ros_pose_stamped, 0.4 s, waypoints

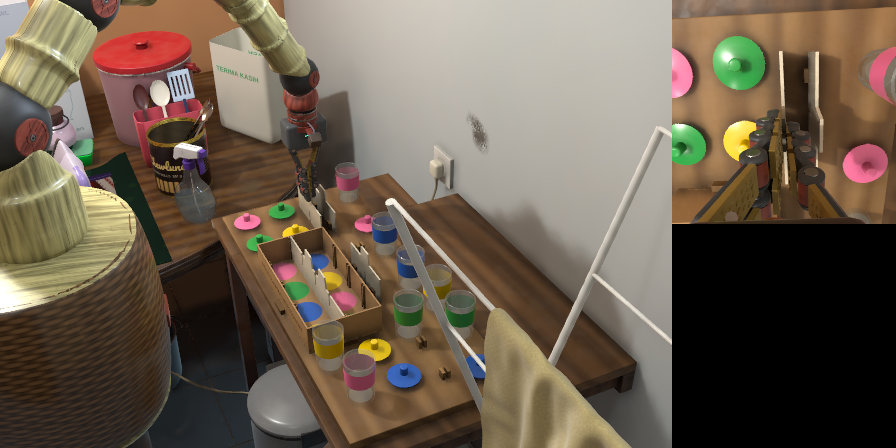R 544 448 105, 0 0 -100, 99 14 0, 2. Base. Camera 253 -1132 1085, 18 81 -56, 97 -25 -5
pose: {position: {x: 0.5443, y: 0.4477, z: 0.1051}, orientation: {x: 0.656, y: 0.755, z: -0.002, w: 0.001}}
gripper: {position: 0.0022}
base: {forward: 0.0000, left: 0.0000, turn_left: 0.000}

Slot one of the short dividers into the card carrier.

pose: {position: {x: 0.5428, y: 0.4296, z: 0.1600}, orientation: {x: 0.675, y: 0.737, z: -0.001, w: 0.001}}
gripper: {position: 0.0000}
base: {forward: 0.0000, left: 0.0001, turn_left: 0.000}
